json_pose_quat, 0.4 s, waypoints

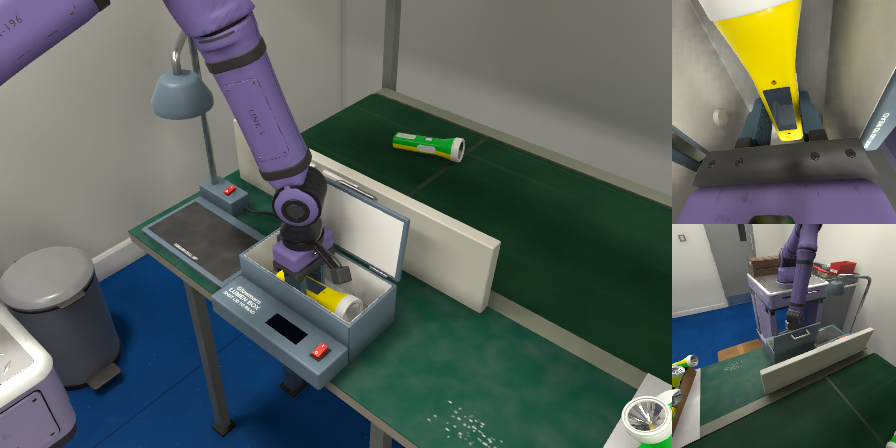R 752 -301 788, 1 -1 -100, -100 -1 -1, 35. Camera 230 -844 1529, 58 52 -63, 67 -75 -1
{"arm": {"position": [0.752, -0.301, 0.788], "rotation": [0.001, 0.710, -0.704, 0.005], "gripper": 0.035}}

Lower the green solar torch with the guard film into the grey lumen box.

{"arm": {"rotation": [0.001, 0.710, -0.704, 0.004], "gripper": 0.050}}
